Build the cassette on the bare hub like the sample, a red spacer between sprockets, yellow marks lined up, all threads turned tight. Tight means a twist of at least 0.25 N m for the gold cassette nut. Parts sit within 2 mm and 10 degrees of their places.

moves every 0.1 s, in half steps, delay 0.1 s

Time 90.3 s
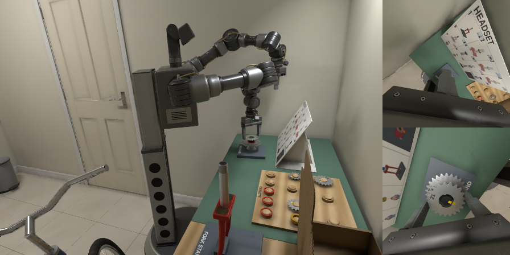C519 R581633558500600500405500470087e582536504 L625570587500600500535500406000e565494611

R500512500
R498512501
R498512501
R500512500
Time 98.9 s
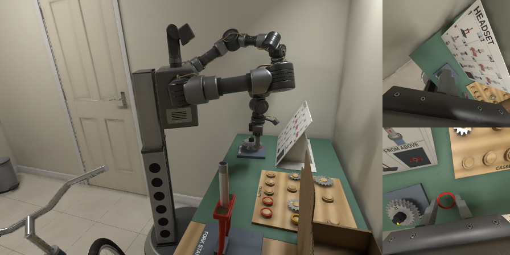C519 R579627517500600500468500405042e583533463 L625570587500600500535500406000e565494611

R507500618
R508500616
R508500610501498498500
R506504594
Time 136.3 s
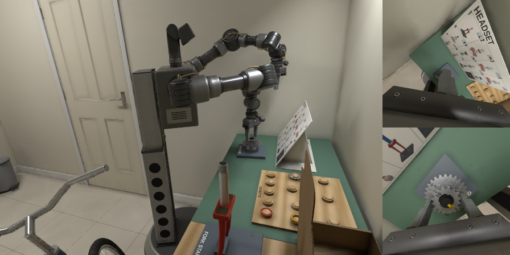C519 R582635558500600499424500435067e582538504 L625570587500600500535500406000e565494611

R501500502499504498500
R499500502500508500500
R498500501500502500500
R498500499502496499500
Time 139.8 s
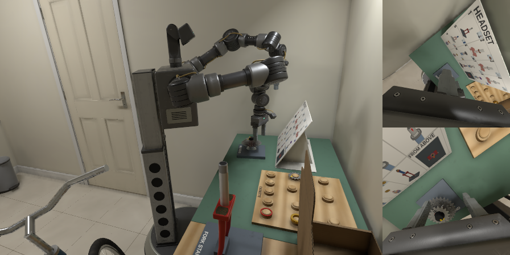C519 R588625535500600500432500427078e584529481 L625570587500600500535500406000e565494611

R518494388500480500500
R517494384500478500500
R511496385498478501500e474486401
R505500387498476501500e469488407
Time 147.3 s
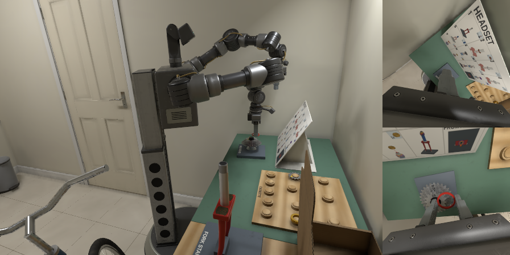C519 R583625551500600500476500403042e583532495 L625570587500600500535500406000e565494611

R487522545502506499500
R494518524
R497514511500502500500
hold
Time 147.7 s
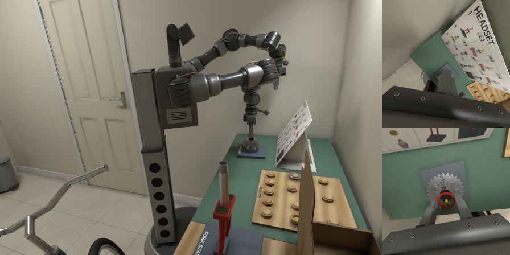C519 R581629558500600500473501404042e582533503 L625570587500600500535500406000e565494611

hold
hold
hold
hold
R500504500
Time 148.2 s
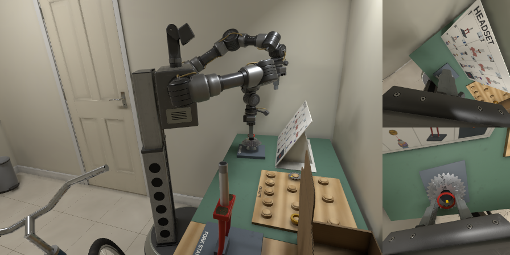C519 R581629558501600500473500404042e582533503 L625570587500600500535500406000e565494611

R500508500
R500512500501502502500
R500512500
R499512498
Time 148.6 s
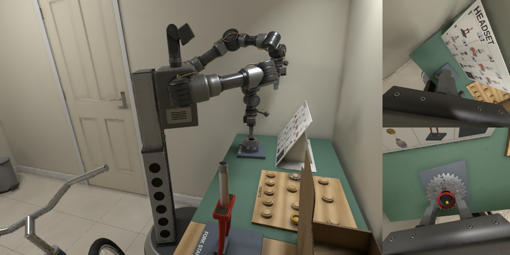C519 R581631558500600500472500404042e582535503 L625570587500600500535500406000e565494611

R500510500
R500510500
R500512500
R500512500
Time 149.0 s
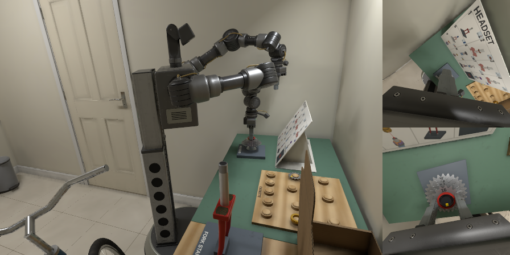C519 R581633558500600500472500404042e582536503 L625570587500600500535500406000e565494611

R500510500
R500506500
hold
hold
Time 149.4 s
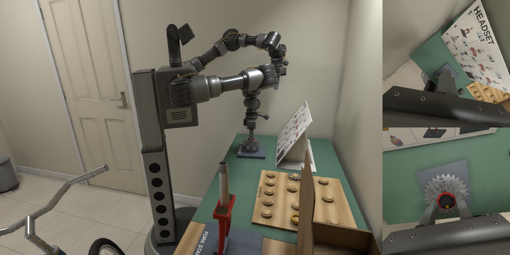C519 R582635558500600501472500404042e582538503 L625570587500600500535500406000e565494611

R498500501500500500530
hold
hold
R500500500
hold
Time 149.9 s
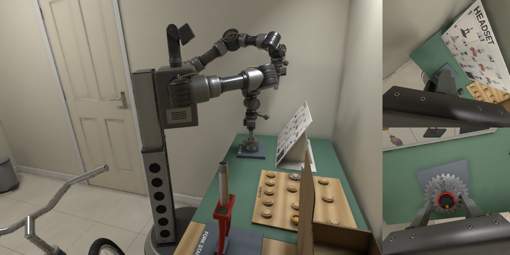C519 R581635558500600501472500404072e582538504 L625570587500600500535500406000e565494611

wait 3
R502492493
R506472476500498500500
R514454451500496500500
R523454423500494500500
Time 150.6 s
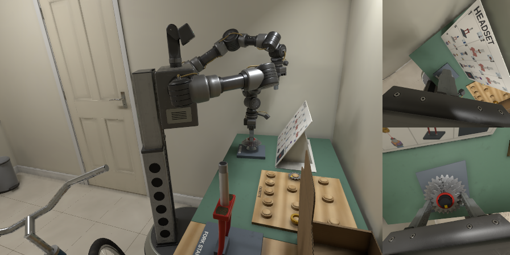C519 R582631555500600500473500404072e583534498 L625570587500600500535500406000e565494611

R530464403500494500500e507460409
R532470396500492500500
R530472395500492500500
R526474396498490501500
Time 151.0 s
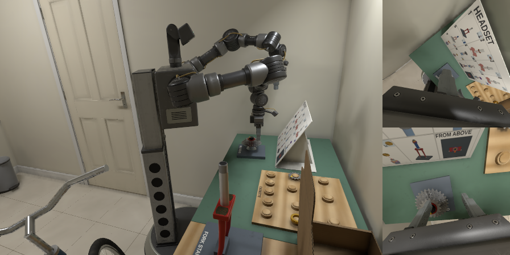C519 R588625538500600501477501403072e584528484 L625570587500600500535500406000e565494611

R521476391498490501500
R516482390500490500500
R512492389500490500500e476484403
R512502389498488501500
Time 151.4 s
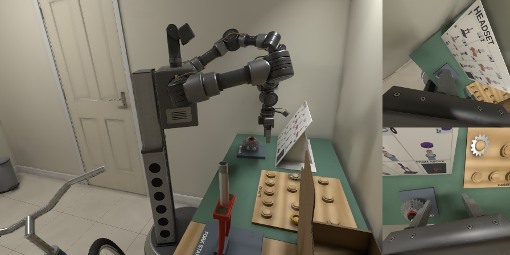C519 R593620514500600501484501401072e580523457 L625570587500600500535500406000e565494611

R512510389498488501500
R517518394500488500500
R527528398500490500500
R540540409500490500500
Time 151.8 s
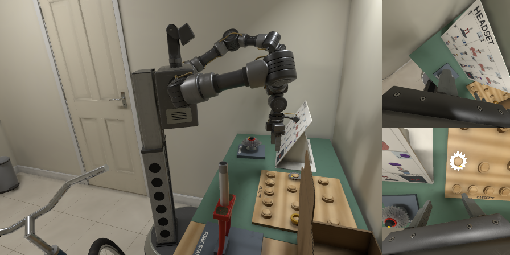C519 R595622494500600500492500400072e576524443 L625570587500600500535500406000e565495611

R553550428498490501500
R567560455498492501500e510534508
R568562482500492500500
R551556499499492498500
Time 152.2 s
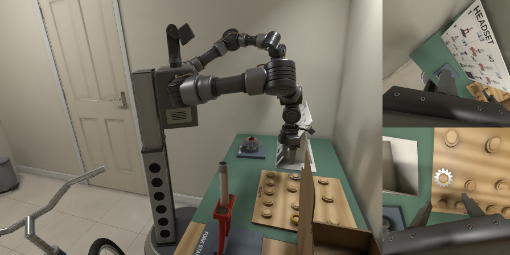C519 R606631479499600500499500400072e574530437 L625570587500600500535500406000e565494611

R531544506499494498500
R514532505499496498500
R505520503
R501510502499498498500
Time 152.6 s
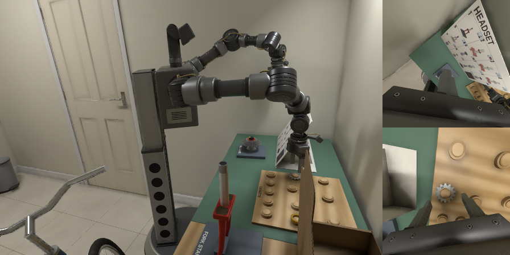C519 R613641479500600500503500400072e577537443 L625570587500600500535500406000e565494611

hold
hold
hold
R500498500
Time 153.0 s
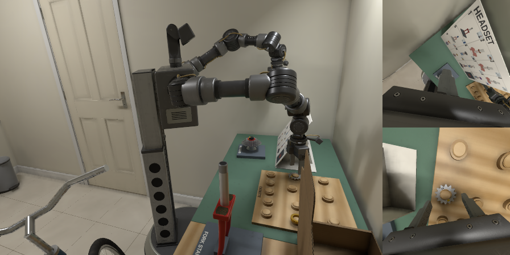C519 R613642479500600500504500400072e578538443 L625570587500600500535500406000e565494611

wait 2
R499520502
R499538502
R499542502501500502500
R499534502
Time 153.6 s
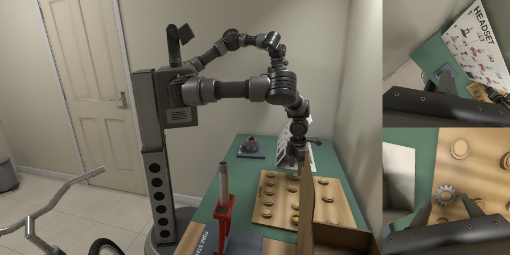C519 R613647479500600500504500400072e578542444 L625570587500600500535500406000e565494611

R499522502e502528499
R498514501e499522496
R499508498e497514495
hold
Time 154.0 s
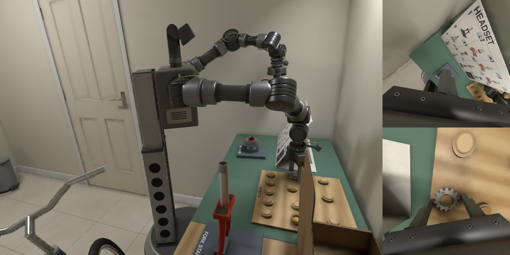C519 R613652479500600500504500400072e578546444 L625570587500600500535500406000e565494611

R500500500
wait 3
R500500500500500500476
hold
hold
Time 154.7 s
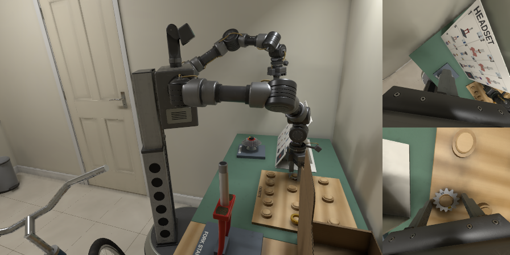C519 R613652479500600500504500400072e578546444 L625570587500600500535500406000e565494611

hold
hold
hold
R498496501
R498476501500502500500
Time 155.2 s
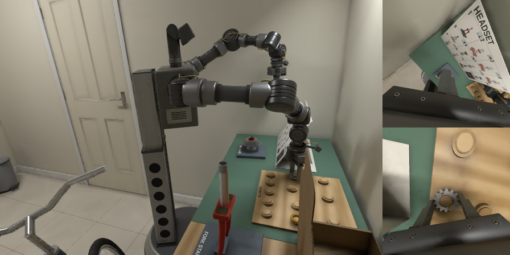C519 R613652479500600500504500400059e578546444 L625570587500600500535500406000e565494611

R498450499500504500500
R490422492500506500500
R474406486500508500500
R454404490500510500500
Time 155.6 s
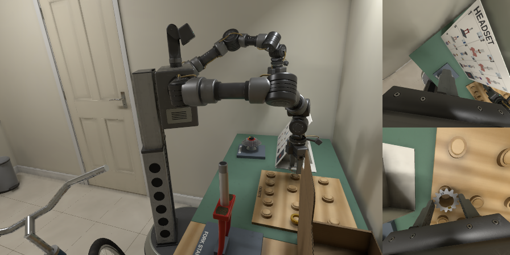C519 R611638478500600500500500400059e575537438 L625570587500600500535500406000e565494611

R438416502500512500500e474442464
R434438538501512502500
R441460576499514502500
R454476599499514502500
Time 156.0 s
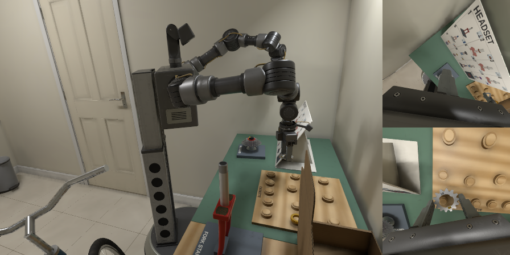C519 R598624484500600500491500400059e573528436 L625569587500600500535500406000e565495611

R465484609501516502500
R472490611501516502500
R476494612500516500500e533498595
R478500613500518500500e530498604
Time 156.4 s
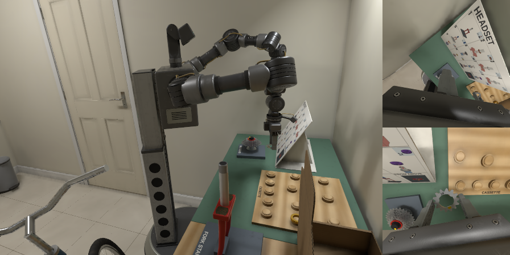C519 R593622504500600500481500402059e578528448 L625570587500600500535500406000e565495611

R480504613500518500500
R478510613500516500500
R478516611502516499500
R477520609502514499500
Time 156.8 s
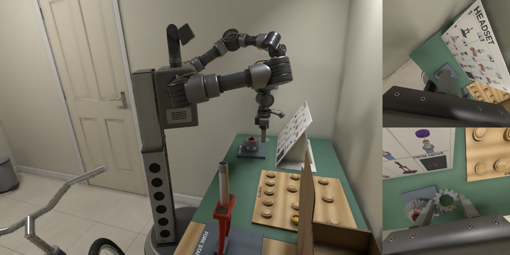C519 R588623527500600499470499405059e584529469 L625570587500600500535500406000e565495611

R475522608500514500500
R476520604499512498500
R478518597501512498500
R484514573502512499500e489512573
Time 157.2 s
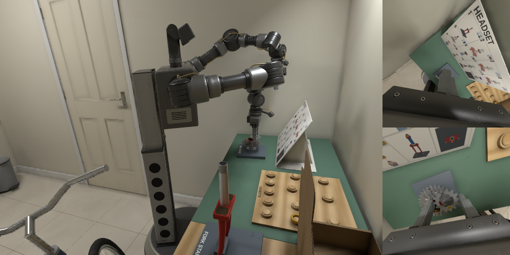C519 R583628549500600499461499408059e584534491 L625570587500600500535500406000e565495611

R490512548500510500500
R495512526500508500500
R495512514
hold
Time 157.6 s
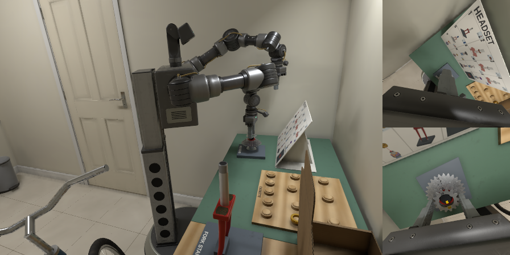C519 R581631558500600499454499411059e582537503 L625570587500600500535500406000e565494612

hold
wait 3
R500502500
R502506499
R502510499502502499500
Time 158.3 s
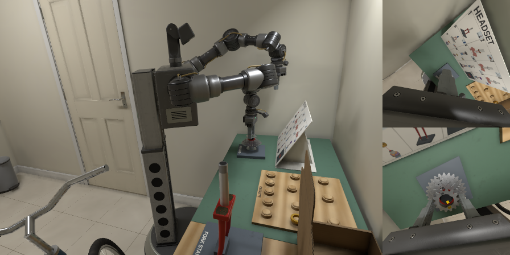C519 R581631558500600500454500411059e582538503 L625570587500600500535500406000e565494612

R500510500
R499512498500500500500
R499512498
R500512500
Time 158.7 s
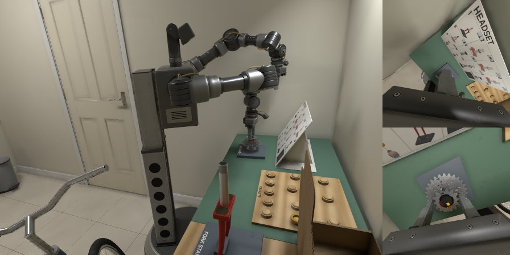C519 R582633558500600500454500411059e582539503 L625570587500600500535500406000e565494612

hold
R500502500
hold
hold
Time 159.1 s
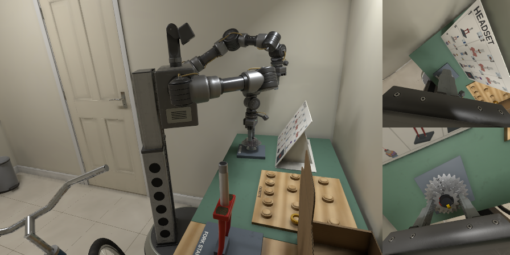C519 R582635558500600500454500411059e582540503 L625570587500600500535500406000e565494612

hold
R500500500500500500511
hold
hold
hold
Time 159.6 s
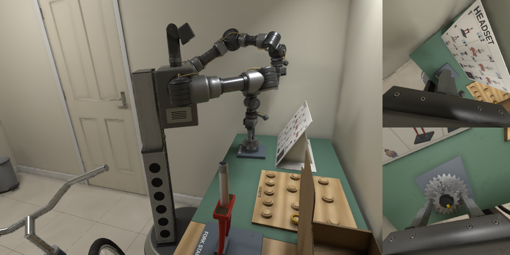C519 R582635558500600500454500411070e582540503 L625570587500600500535500406000e565494612

R501492496500498500500
R503476487498494499500
R507464473498490499500e503460479
R513464455496484499500e501444473
